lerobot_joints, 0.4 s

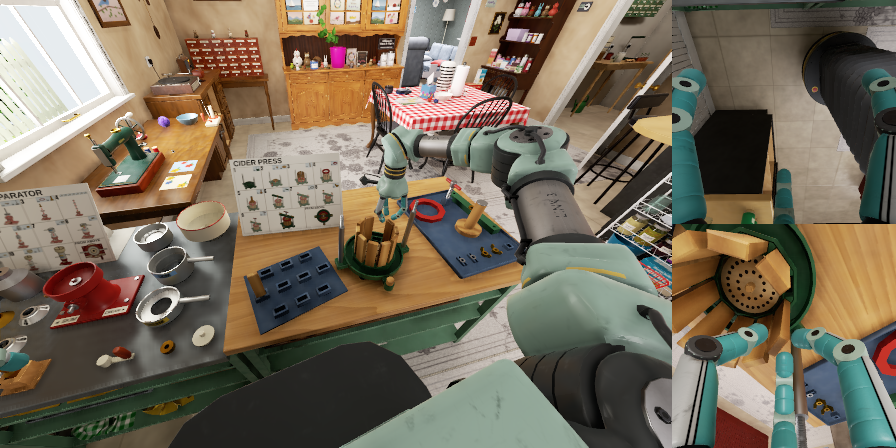R joints 100 47 -117 71 -104 92 -113, 561 -400 179, -5 -2 -100, 29 -96 0, 23, tips 0 -26 148, 14 9 147, -14 9 147. L joints 102 80 -69 131 -126 148 -73, 293 378 364, 0 0 -100, 35 -93 0, 142, tips 0 82 147, 71 -41 147, -71 -41 147. Torso joints 429. Base. Head -22 43. Camera 102 -31 669, 68 -27 -69, -37 -93 0
{"right_j1.pos": 100.2, "right_j2.pos": 46.7, "right_j3.pos": -117.1, "right_j4.pos": 71.2, "right_j5.pos": -104.0, "right_j6.pos": 91.9, "right_j7.pos": -113.1, "right_grip.pos": 16, "right_thumb_x.pos": 0.0, "right_thumb_y.pos": -25.8, "right_thumb_z.pos": 148.0, "right_index_x.pos": 14.0, "right_index_y.pos": 8.8, "right_index_z.pos": 147.2, "right_middle_x.pos": -14.1, "right_middle_y.pos": 8.7, "right_middle_z.pos": 147.1, "left_j1.pos": 102.0, "left_j2.pos": 80.2, "left_j3.pos": -69.2, "left_j4.pos": 131.0, "left_j5.pos": -125.9, "left_j6.pos": 147.9, "left_j7.pos": -73.2, "left_grip.pos": 100, "left_thumb_x.pos": 0.0, "left_thumb_y.pos": 82.0, "left_thumb_z.pos": 146.6, "left_index_x.pos": 71.1, "left_index_y.pos": -41.0, "left_index_z.pos": 146.5, "left_middle_x.pos": -71.1, "left_middle_y.pos": -41.0, "left_middle_z.pos": 146.5, "t1.pos": 429.1, "forward.pos": 0.0, "left.pos": 0.0, "turn_left.pos": 0.0, "pan.pos": -21.6, "tilt.pos": 43.2}

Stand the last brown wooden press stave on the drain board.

{"right_j1.pos": 104.7, "right_j2.pos": 30.7, "right_j3.pos": -117.6, "right_j4.pos": 52.9, "right_j5.pos": -99.8, "right_j6.pos": 102.3, "right_j7.pos": -138.9, "right_grip.pos": 26, "right_thumb_x.pos": 0.0, "right_thumb_y.pos": -26.7, "right_thumb_z.pos": 147.0, "right_index_x.pos": 22.9, "right_index_y.pos": 13.1, "right_index_z.pos": 146.2, "right_middle_x.pos": -22.7, "right_middle_y.pos": 13.4, "right_middle_z.pos": 147.2, "left_j1.pos": 102.0, "left_j2.pos": 80.2, "left_j3.pos": -69.2, "left_j4.pos": 131.1, "left_j5.pos": -125.9, "left_j6.pos": 147.9, "left_j7.pos": -73.2, "left_grip.pos": 100, "left_thumb_x.pos": 0.0, "left_thumb_y.pos": 82.0, "left_thumb_z.pos": 146.6, "left_index_x.pos": 71.1, "left_index_y.pos": -41.0, "left_index_z.pos": 146.5, "left_middle_x.pos": -71.1, "left_middle_y.pos": -41.1, "left_middle_z.pos": 146.5, "t1.pos": 429.1, "forward.pos": -0.1, "left.pos": 0.1, "turn_left.pos": 0.0, "pan.pos": -21.6, "tilt.pos": 43.2}
